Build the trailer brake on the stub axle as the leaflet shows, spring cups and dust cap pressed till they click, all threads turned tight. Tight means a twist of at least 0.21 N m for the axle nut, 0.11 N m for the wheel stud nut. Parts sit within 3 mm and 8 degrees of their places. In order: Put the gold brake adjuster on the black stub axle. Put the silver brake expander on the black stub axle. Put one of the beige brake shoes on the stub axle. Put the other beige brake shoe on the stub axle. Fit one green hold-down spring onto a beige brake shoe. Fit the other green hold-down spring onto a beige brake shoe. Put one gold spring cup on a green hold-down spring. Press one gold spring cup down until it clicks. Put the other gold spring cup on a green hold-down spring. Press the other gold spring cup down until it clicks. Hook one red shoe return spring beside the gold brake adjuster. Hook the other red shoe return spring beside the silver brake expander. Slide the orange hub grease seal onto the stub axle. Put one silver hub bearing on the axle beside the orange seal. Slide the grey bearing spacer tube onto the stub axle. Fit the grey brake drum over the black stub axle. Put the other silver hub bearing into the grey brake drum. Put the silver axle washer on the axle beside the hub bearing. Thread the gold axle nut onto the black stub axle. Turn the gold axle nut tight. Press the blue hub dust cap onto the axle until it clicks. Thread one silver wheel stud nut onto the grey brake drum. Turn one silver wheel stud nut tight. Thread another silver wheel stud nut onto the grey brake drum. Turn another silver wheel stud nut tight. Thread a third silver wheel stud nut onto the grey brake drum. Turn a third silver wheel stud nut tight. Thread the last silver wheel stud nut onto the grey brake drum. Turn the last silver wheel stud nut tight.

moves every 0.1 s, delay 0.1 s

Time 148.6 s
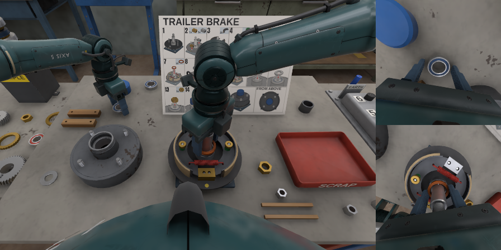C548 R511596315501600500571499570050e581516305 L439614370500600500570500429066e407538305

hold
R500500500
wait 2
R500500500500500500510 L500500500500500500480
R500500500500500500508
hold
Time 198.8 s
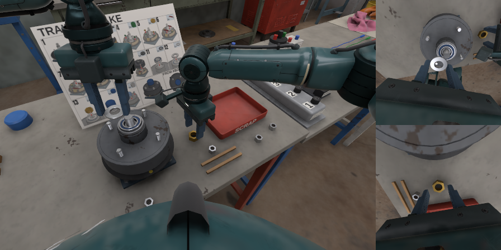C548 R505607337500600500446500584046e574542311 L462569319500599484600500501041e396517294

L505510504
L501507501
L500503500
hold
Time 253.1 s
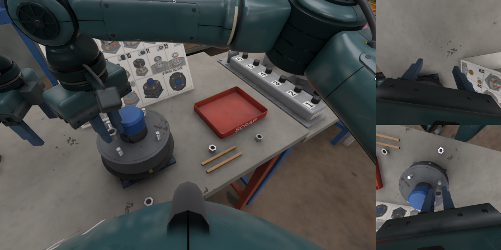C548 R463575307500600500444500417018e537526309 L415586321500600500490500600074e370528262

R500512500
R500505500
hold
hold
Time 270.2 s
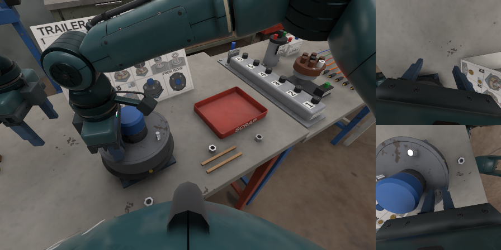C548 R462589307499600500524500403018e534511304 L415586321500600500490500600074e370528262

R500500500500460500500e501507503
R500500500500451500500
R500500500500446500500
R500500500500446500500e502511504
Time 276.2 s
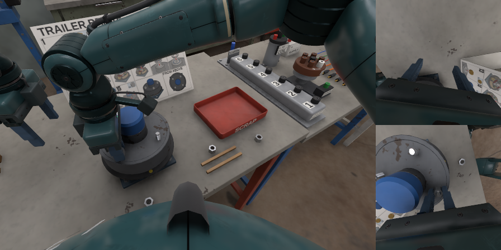C548 R462589307499600500527500404020e534513305 L415586321500600500490500600074e369528262

R500500500500460500500
R500500500500451500500
R500500500500447500500e501511504
R500500500499446500500
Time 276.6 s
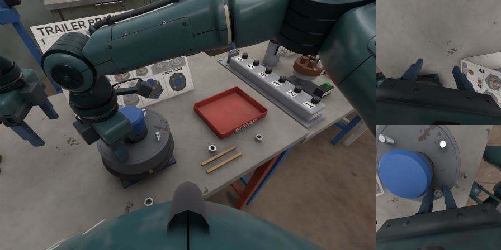C548 R462589307499600500580501440025e535516306 L415586321500600500490500600074e369528262

R500500500499447500500
R500500500500446500500e500508502
R500500500500447500500
R500500500500447500500
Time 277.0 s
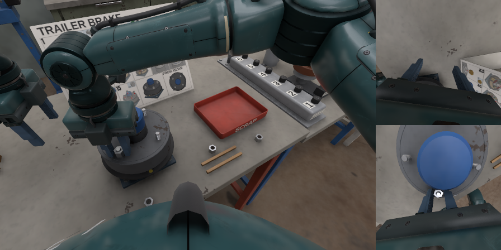C548 R462589307500600499596500527025e536521308 L415586321500600500490500600074e370528262

R501501500500447500500e500507502
R501500500500447500500
R500500500499446500500
R500500500499446500500e500506501
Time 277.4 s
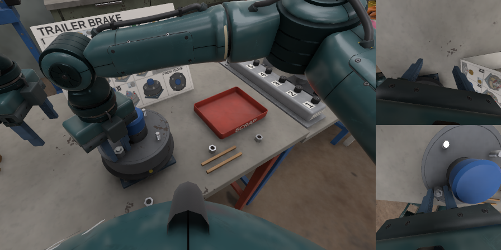C548 R463589307501600499556500583025e536524309 L415586321500600500490500600074e370528262

R500500500500446500500
R500500500500447500500
R500500500500447500500e501505501
R500500500500447501500
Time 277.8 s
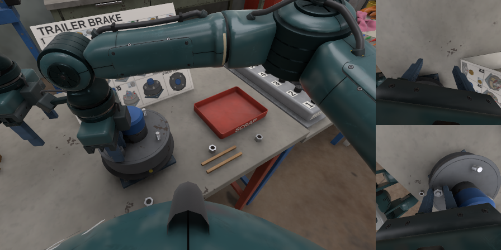C548 R462589307501600500477500597025e536527309 L415586321500600500490500600074e370528262

R500500500500447500500e501504501
R500501501499447500500
R500500501499447500500e502504501
R500500500500446500500
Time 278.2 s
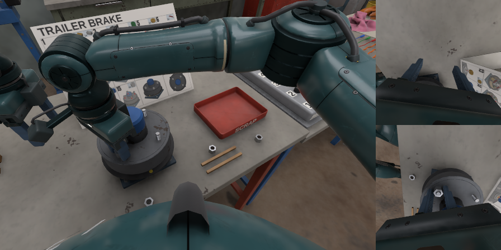C548 R462589307501600501414500550025e536530310 L415586321500600500490500600074e370528262

R500500500500447501500
R500500500500450501500e502504501
R500500501500470500500
R500500500500489500500
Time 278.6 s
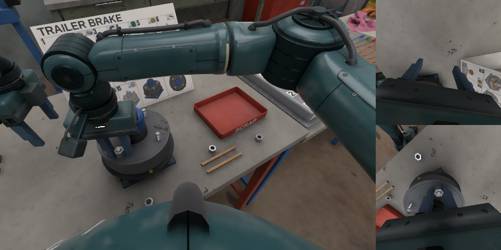C548 R462589307500600501402500479025e537531310 L415586321500600500490500600074e369528262

hold
R500500500
R500500500500502500474
R500500500500513500500
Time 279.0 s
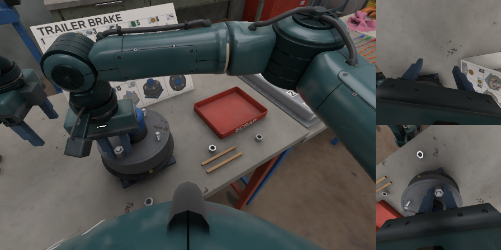C548 R462589307500600501403500475025e537531310 L415586321500600500490500600074e369528262

R500500500500526499500
R500500500500540499500e499495499
R500500500500550499500
R500500500500553499500e499495499
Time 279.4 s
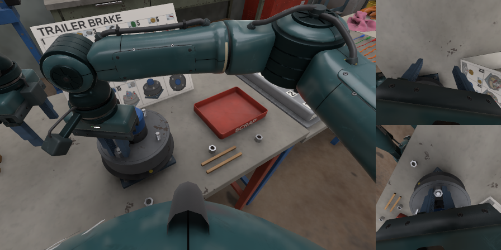C548 R462589307500600501402500522020e537531310 L415586321500600500490500600074e369529262

R500500500500554499500
R500500500500555499500e498492498
R500500500500554499500
R500500500500555499500
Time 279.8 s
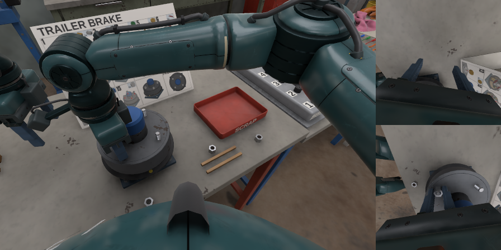C548 R463589307501600500459500591020e536527309 L415586321500600500490500600074e369528262

R500500500500555499500
R499500500500555500500e500494499
R499500500501554500500
R499500501501555500500e499492498
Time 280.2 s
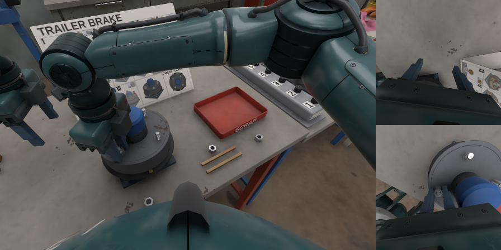C548 R463589307501600499531500595020e536526309 L415586321500600500490500600074e369529262

R499500501500555500500
R499500501500554500500
R500500501500555499500e500491498
R500500501501555499500
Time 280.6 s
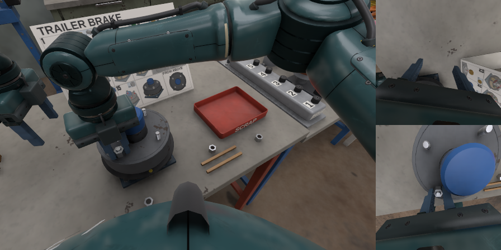C548 R462589307500600498595501531020e536522308 L415586321500600500490500600074e369528262

R500500501501555499500e499489497
R500500501501555500500
R500500501501552500500e498488496
R500500501500542499500
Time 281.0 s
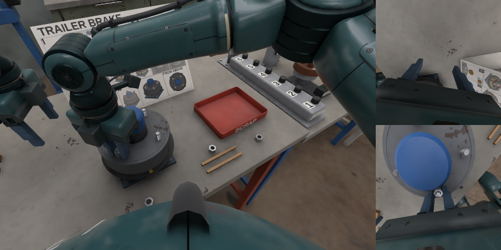C548 R462589307499600499591501459020e536519307 L415586321500600500490500600074e370528262

R500500501500530499500
R500500501500522500500
R500500501500518500500
R500500501500513499500
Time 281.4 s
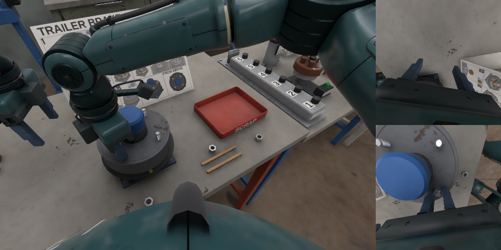C548 R462589307499600499565500424020e535516306 L415586321500600500490500600074e370528262

R500500501500509500500
R500500501500505500500
hold
hold
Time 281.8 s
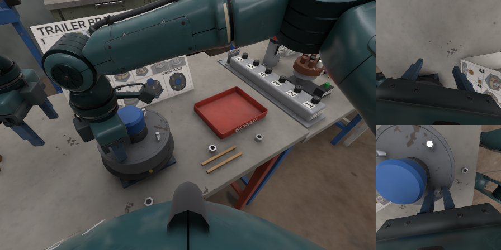C548 R462589307499600499556500417020e535516306 L415586321500600500490500600074e370528262

R500500501500487500510
R500500501500474500505e500503501
R500500500500467500500
R501500499500466500500
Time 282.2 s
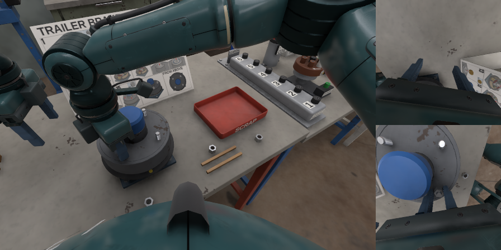C548 R462589307499600499575500433025e535516306 L415586321500600500490500600074e369528262

R501500500500477500500
R500500500
hold
hold
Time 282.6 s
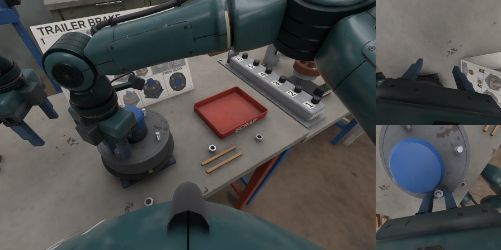C548 R462589307499600499590500456025e536518307 L415586321500600500490500600074e370528262

R500500500500518500475
R500500500500535500500e498491497
R500500500500531500500
R499500500500521500500
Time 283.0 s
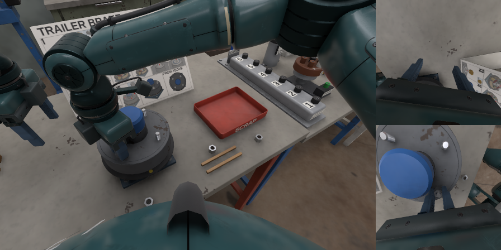C548 R462589307499600499571500430018e535517307 L415586321500600500490500600074e369529262

R499500500500514500500
R499500500500510500500
R500500500500506500500
hold
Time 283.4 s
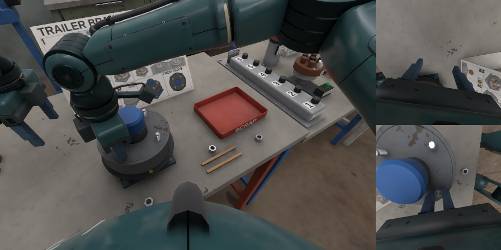C548 R462589307499600499556500417018e535515306 L415586321500600500490500600074e369528262

hold
R500500500500500500516 L500500500500500500460
hold
hold
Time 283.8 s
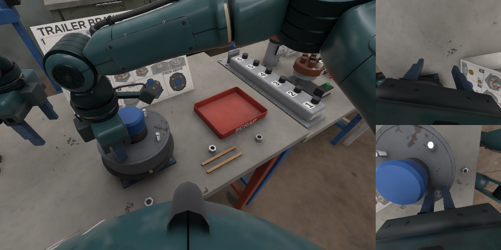C548 R462589307499600499556500417024e535515306 L415586321500600500490500600066e370528262

hold
hold
hold
R500499500
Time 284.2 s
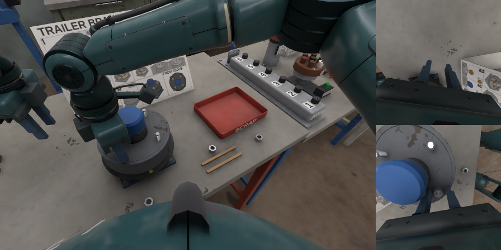C548 R462589307499600499556500417034e535515306 L415586321500600500490500600034e370528262

R500495500
R501489499500499500500 L500499500
R504479498500496500500 L500494500
R508472497500492500500 L502488500
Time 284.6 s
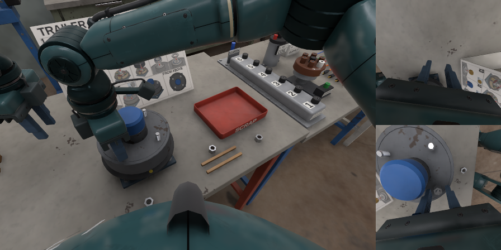C548 R463586306499600499557500418034e536514306 L415586321500600500490500600034e370528262

R516472494500489500500 L507478500500502500500
R525479489500486499500e524485499 L513470500500504500500
R536490487500482499500e534489501 L526469501500505500500
R546499486500477500500e544496503 L540472502500506500500
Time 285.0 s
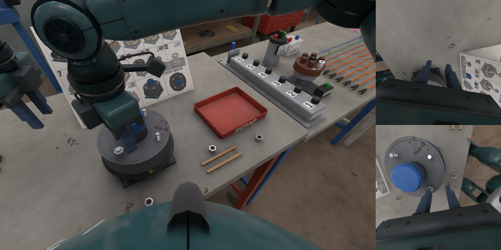C548 R471575303499600500572500430034e544508305 L419575322500600500494500600034e371526263

R554505491500473500500 L552480502499508500500
R558507499500470499500 L558489502499510500500e528475535
R559508506500467499500 L561497502500511500500e534477537
R559509511499466499500 L561500502500512500500e537482537
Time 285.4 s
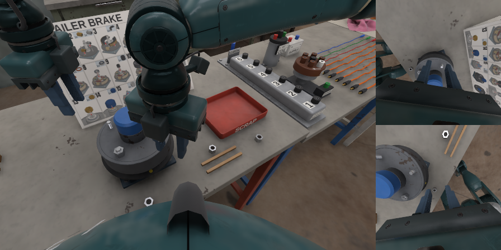C548 R495577300499600500594501466034e566509306 L443568323500600500508500600034e380515277

R559509516499465499500 L562502503500512499500e541486537
R558508519500464500500 L562503503500512499500
R557508520500466500500 L561503502500513500500
R556508520500468499500 L561503502500513499500
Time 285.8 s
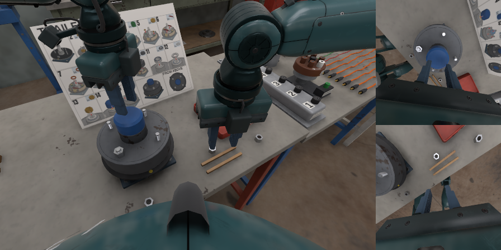C548 R521581307499600500598501519034e592517301 L471569324499600500526500597034e399509293

R555508519500470499500e542515471 L561506503500512499500
R553507519500473499500e538512469 L560509503500512499500
R548506518500478499500e530510472 L558517502500512499500
R541506515500483500500 L553527502501512500500
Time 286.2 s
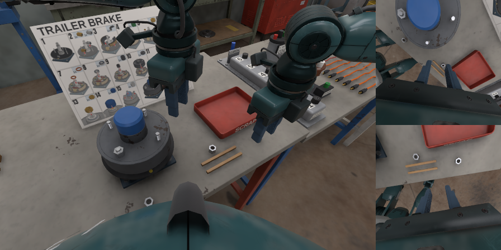C548 R545584315500600500581500558034e612524288 L498572325500600499544501590034e423508305

R532504512500488500500 L542538503501510500500
R526503509500493499500 L533547503500509499500
R517502506500496499500 L520548502500508499500
R509501504 L510544501501506499500
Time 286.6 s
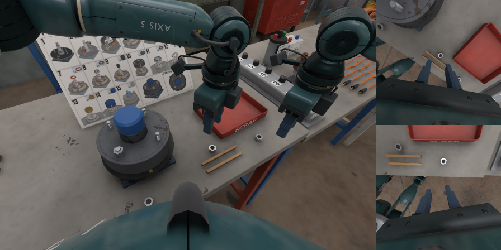C548 R558586320500600500571500570034e620528279 L515589325500600499558501582034e442517310

R504500502 L504537501501504499500
L501529501
L500519501500501500500
L499511500
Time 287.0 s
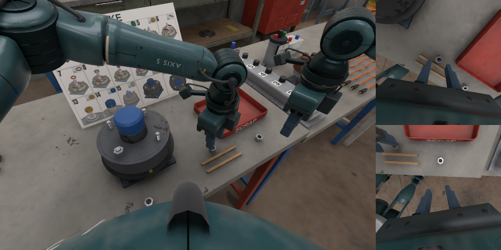C548 R560586320500600500570500571034e621529277 L517604325500600500562500579034e447526313

L499505500
hold
hold
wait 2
L500502501
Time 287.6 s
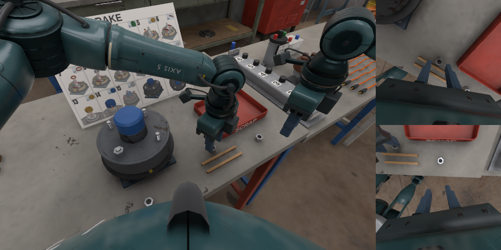C548 R560586320500600500570500571034e621529278 L517606325500600500562500578034e447528313

L500505502
L500509502
L500513501501500500500
L500513500
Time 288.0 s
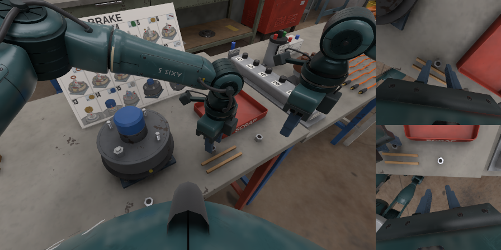C548 R560586320500600500570500571034e621529278 L517609326500600500562500578034e447529313

L500511500
L500507500
L500505500
hold
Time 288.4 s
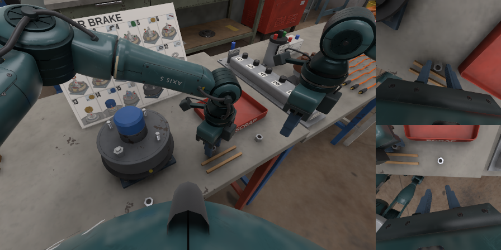C548 R560586320500600500570500571034e621529278 L517614326500600501562499578034e448532313

hold
hold
L500500500500500500479
hold
hold
